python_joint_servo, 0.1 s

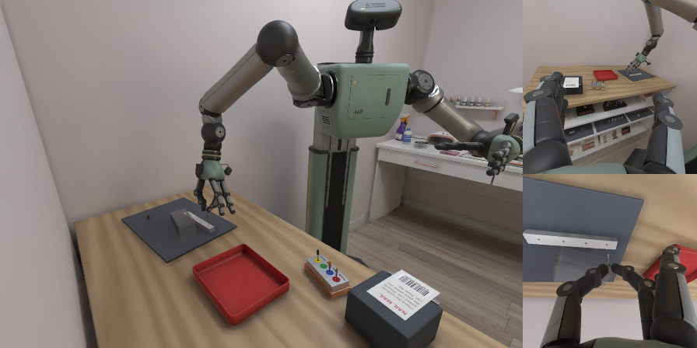R joints 115 30 105 121 65 -12 75, 239 -632 90, 28 -18 -94, 70 71 7, 2, tips 0 -11 145, 23 83 143, 0 8 147, -23 78 145. L joints 27 44 -21 112 -57 31 143, 479 49 267, 0 -100 -7, -100 -1 5, 126, tips 0 76 145, 23 -74 147, 0 -74 147, -23 -74 147. Torso joints 691. Base. Camera 988 -640 453, -92 23 -33, 25 97 -1
right.servo_j([2.008, 0.516, 1.824, 2.117, 1.135, -0.213, 1.308])
right.gripper.move(0.002)
right.move_thumb(0.000, -0.011, 0.145)
right.move_index(0.023, 0.083, 0.143)
right.move_middle(0.000, 0.008, 0.147)
right.move_ring(-0.023, 0.078, 0.145)
left.servo_j([0.469, 0.775, -0.366, 1.957, -0.988, 0.538, 2.496])
left.gripper.move(0.126)
left.move_thumb(0.000, 0.076, 0.145)
left.move_index(0.023, -0.074, 0.147)
left.move_middle(0.000, -0.074, 0.147)
left.move_ring(-0.023, -0.074, 0.147)
torso.move(0.691)
base.move(0.000, 0.000, 0.000)

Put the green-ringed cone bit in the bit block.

right.servo_j([2.017, 0.508, 1.809, 2.123, 1.143, -0.201, 1.307])
right.gripper.move(0.000)
right.move_thumb(0.000, -0.005, 0.143)
right.move_index(0.023, 0.089, 0.140)
right.move_middle(0.000, -0.001, 0.142)
right.move_ring(-0.023, 0.079, 0.145)
